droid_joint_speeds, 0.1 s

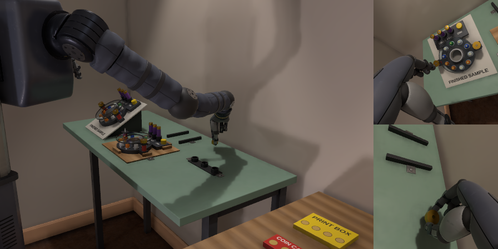R joints 45 31 -36 51 69 -53 -40, 668 -307 43, 0 0 -100, 82 58 0, 11, tips 15 27 124, 15 63 125, 7 44 68, -10 40 61, -21 40 55. L joints 40 81 -39 129 63 -65 38, 461 315 273, 1 0 -100, -99 17 -1, 96, tips 15 12 123, 21 -106 124, 4 -106 125, -13 -107 122, -28 -104 102. Torso joints 780. Base. Camera -576 -920 526, 82 49 -29, 52 -86 1

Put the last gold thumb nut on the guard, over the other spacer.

[-0.14, 0.11, -0.10, 0.89, -0.33, -0.20, 0.74, 1.00, 0.000, 0.000, 0.000, 0.000, 0.000, 0.000, 0.001, 0.000, -0.019, 0.001, 0.010, -0.014, -0.001, 0.005, -0.012, 0.00, -0.01, 0.00, -0.01, 0.00, -0.01, -0.01, 0.00, 0.000, 0.000, 0.000, 0.000, 0.000, 0.000, 0.000, 0.000, 0.000, 0.000, 0.000, 0.000, 0.000, 0.000, 0.000, 0.000, 0.000, 0.000, 0.00]
